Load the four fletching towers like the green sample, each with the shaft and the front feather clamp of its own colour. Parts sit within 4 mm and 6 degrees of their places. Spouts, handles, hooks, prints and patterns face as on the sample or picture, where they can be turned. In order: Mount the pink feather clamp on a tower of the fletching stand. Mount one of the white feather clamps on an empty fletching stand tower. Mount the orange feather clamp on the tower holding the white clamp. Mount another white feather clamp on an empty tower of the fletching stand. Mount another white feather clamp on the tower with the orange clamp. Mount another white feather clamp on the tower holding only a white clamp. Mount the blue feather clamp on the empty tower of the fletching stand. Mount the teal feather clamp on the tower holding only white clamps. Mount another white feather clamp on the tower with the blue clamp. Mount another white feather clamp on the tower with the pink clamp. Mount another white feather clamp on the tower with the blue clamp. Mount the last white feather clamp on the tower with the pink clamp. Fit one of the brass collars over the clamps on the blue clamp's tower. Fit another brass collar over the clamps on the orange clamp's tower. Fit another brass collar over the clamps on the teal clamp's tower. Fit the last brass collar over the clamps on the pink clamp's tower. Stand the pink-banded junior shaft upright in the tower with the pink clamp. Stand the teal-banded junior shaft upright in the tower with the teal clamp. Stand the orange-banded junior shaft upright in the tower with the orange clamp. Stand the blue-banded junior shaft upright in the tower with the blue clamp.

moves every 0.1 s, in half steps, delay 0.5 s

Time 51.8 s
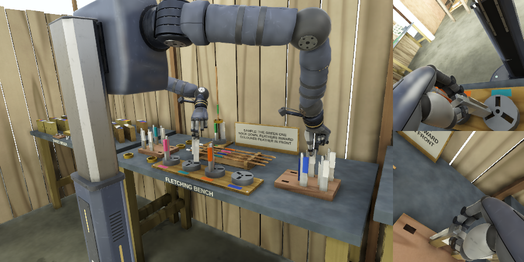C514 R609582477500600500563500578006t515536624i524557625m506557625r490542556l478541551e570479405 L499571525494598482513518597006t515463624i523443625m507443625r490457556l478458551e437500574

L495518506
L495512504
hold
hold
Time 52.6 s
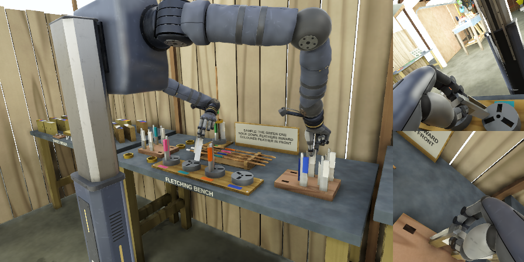C514 R609582477500600499563500578006t515536624i524557625m506557625r490542556l478541551e570479405 L503574532474587457509546588006t516463624i523442625m505443625r490457556l478458551e455508559

L503510500
L500510503t503476490i498512495m501511494
L499506504502500501500
L502504501506500499500
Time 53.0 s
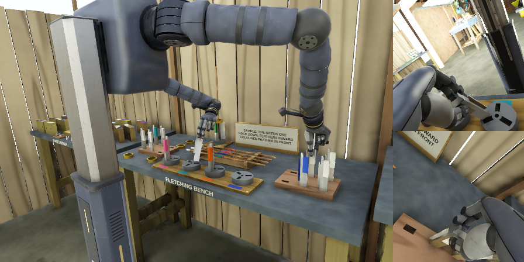C514 R609582477500600499563500578006t515536624i524557625m506557625r490542556l478541551e570479405 L503574532472587459513546588006t516463624i523442625m505444625r490457556l478458551e457508557

L505502496508500499500
L507498487518500498500
L505494476528500495500e471474551
L497492466535500493500
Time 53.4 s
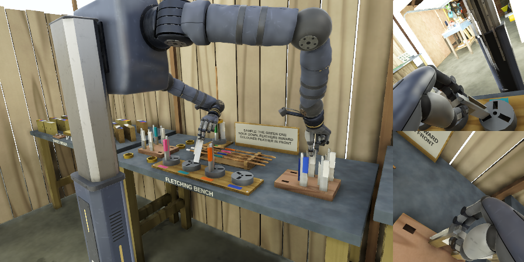C514 R610582477500600499563500578006t515536624i524557625m506557625r490542556l478541551e570479405 L504576532469587461518545587006t516463624i523442625m506443625r490457556l478458551e462508551

L490494463534500490500
L482496467528500485500
L476500475520500480500
L471504482512500477500
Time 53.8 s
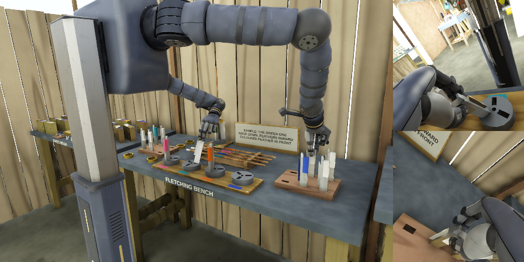C514 R610582477500600499563500578006t515536624i524557625m506557625r490542556l478541551e570479405 L505576530470591470518536591006t516464624i523442625m507443625r490457556l478458551e461507554

L468508487506500475500e450490535
L471512492502500480500
L476514495502500484500t502476490
L488516496
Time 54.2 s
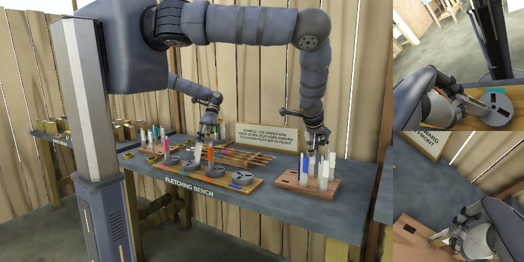C514 R609582477500600500563500578006t515536624i524557625m506557625r490542556l478541551e570479405 L503576524478597492521513597006t516464624i523442625m507443625r490457556l478458551e454501564

L497514498
L500510500
hold
Rt503523490i497488495r500501500
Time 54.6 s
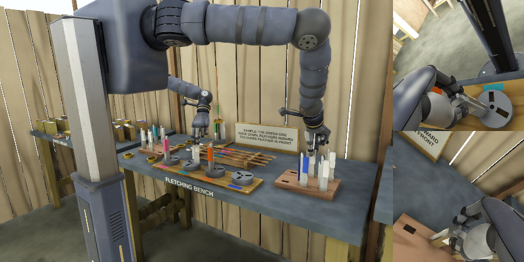C514 R609582477500600499563500578006t515536624i524557625m506557625r490542556l478541551e570479405 L498578522494600497522504597006t516464624i523442625m507443625r490457556l478458551e444499571

hold
Lt501482493i499509497m499509496
R500494500 L500504500500500500500t500494498i500503499m500503499
R500486500 Lt500501500i500499500m500499500
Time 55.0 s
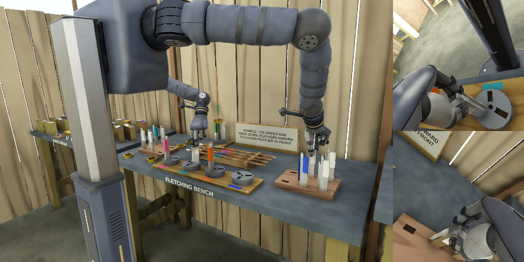C514 R610582477500600499563500578006t515536624i524557625m506557625r490542556l478541551e570479405 L497580521496600497522504597006t516463624i523442625m507443625r490457556l478458551e442500572

R500474500 Lt500502500i499498500m500498500
R497462500 L499500502t500503500i499497500m500497500
R487452501503498500500 L499488502t500504500i500496500m500496500
R472450505506494499500 L499470502t500506500i500494500m500494500r500502504l500501504
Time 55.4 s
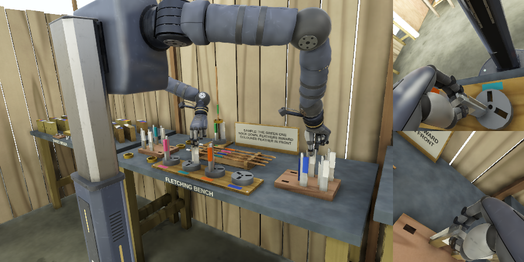C514 R609582477500600499563500578006t515536624i523558625m506557625r490543556l478541551e570479405 L497580521497600497522504597006t516464624i524442625m507443625r490457556l478458551e442500572

R442460505508490499500 L496444502500502500500t499505500i501496500l500501503
R414474510514484498500 L494418505t499503500r500502507l501502506e490452525
R391490510518478498500 L484398516500506500500l500500503e482436532
R380498512520476500500 L473390527500510500500r500500504l500500503
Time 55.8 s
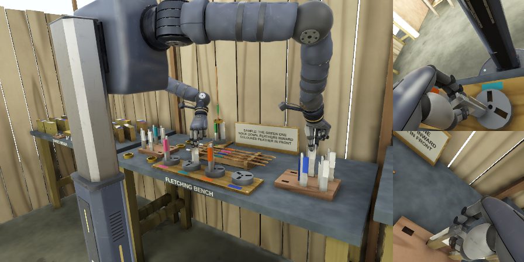C514 R609575477500600500563500578006t515537624i523558625m506557625r490543556l478541551e570475403 L497580521496600497522504597012t516467624i523439625m507440625r490457556l478458551e441500572

R376502514520476500500 L462396539500514500500r500500502l500500502
R375502516522476501500 L452414549501516498500r500500502
R376502514520474502500 L439454564501516498500r500500502e438460524
R376502514520474502500 L426492575502514501500l501500501
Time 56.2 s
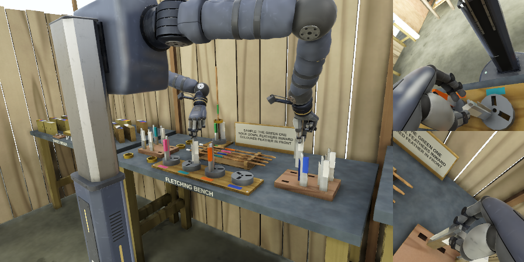C514 R595568479502600508555492583006t515537624i523558625m506557625r490543556l478541551e566474393 L496566522497600497523503597022t515472624i524435625m507435625r490459561l478460555e440494575

R378502515520476502500e489530495 L418520586502514501500
R378502515521476505500e491532499 L414534591500516500500
R385506516521476505500e490540503 L412542592500516500500l500501501
R393512514516478504500 L412544592502516501500
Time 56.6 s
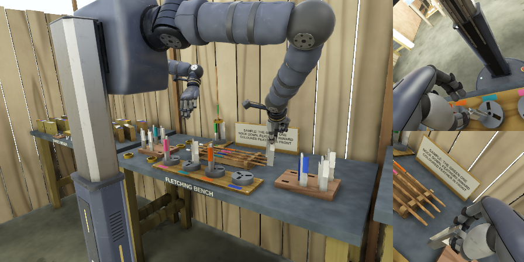C514 R569568482499597523540479589006t515537624i523558625m506557625r490543556l478541551e562479385 L487546531498600498534502594022t515472624i524435625m507435625r490459564l478460558e431482582

R419518510512484504500 L412540592503516500500
R444522506509490501500 L413540590503516500500
R468522504 L413540590501516498500e447496494
R486516502502498501500 L414540591500514500500e453492493
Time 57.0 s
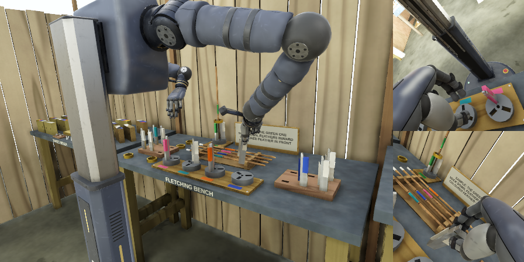C514 R543569486491593536524467591006t515537624i523558625m506557625r490543556l478541551e559485383 L470551550499600499544502590022t515472624i524435625m507435625r490459566l479460559e414479585

R497510500 L418538589503514500500
L427536578503514500500
L445524556502510501500
L465514534500506500500
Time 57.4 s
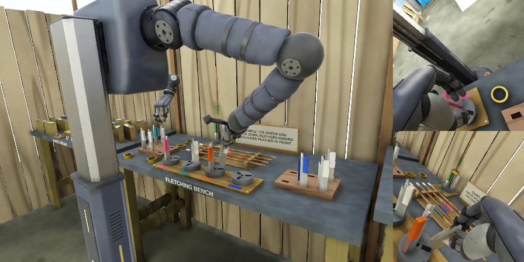C514 R527572488486589542516460590006t515537624i523558625m506557625r490543556l478541551e557494385 L451560569499600500554501584022t515472624i524435625m507435625r490459566l478461560e399480585

L486508517
hold
Rt502522491
hold
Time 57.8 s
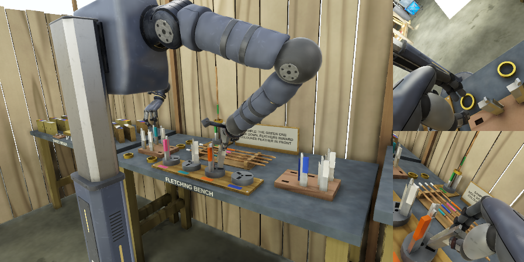C514 R526574489485589543516460590006t515537624i523558625m506557625r490543556l478541551e557496386 L434567587500600500562500579022t515472624i524435625m507435625r490459566l478461560e390480583

hold
hold
R500504500506498499500 L501514498
R500510497508496499500 L501530498
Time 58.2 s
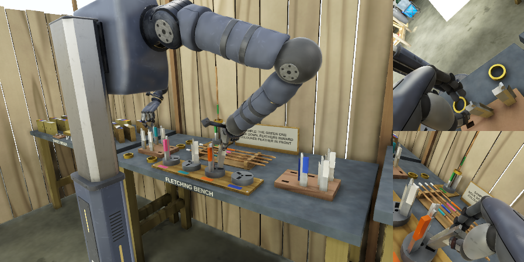C514 R526574489485589543516460590006t515537624i523558625m506557625r490543556l478541551e557496386 L431569590500600500563500578022t515472624i524435625m507435625r490459566l478461560e389481583

R499512494506496499500 L498548499
R501508496 L498556499t500496500i500503500m500503500
R502504497497500500500 L498546499t500495500i500504500m500504500e522518501
R506502502492500501500 L498526499i500504500m500504500
R509498509483500503500 L500510500t500496500i500504500m500504500
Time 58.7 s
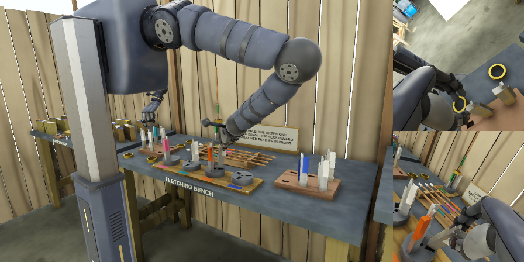C514 R526574489485589544515458590006t515536624i523557625m506557625r490543556l478541551e556497386 L432570590500600500563500578022t515472624i524435625m507435625r490459566l478461560e389481583

R507494517479500505500e531480535 Lt500496500i500504500m500504500
R507492525476500505500 Lt500496500i500504500m500504500
R508494530472500502500 Lt500496500i500505500m499505500
R502496531470500501500 Lt500497499i499501500m499501500
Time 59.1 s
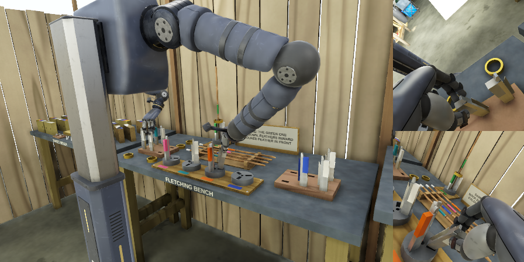C514 R526576488485588545514457589006t515536624i523557625m506557625r490543556l478541551e555498385 L431580590500600500563500578017t515469624i524437625m507437625r490459566l478461560e393486583

R495498531472500495500 Lt501487495i498505498m499505497r500500498l501499498
R487500528474500488500 Lt502477491i498509496m499509495r500500497
R480504525478500482500 Lt503475489i498512495m499511494l501499497
R475508521484498481500 Lt503476490m500512494r500500497
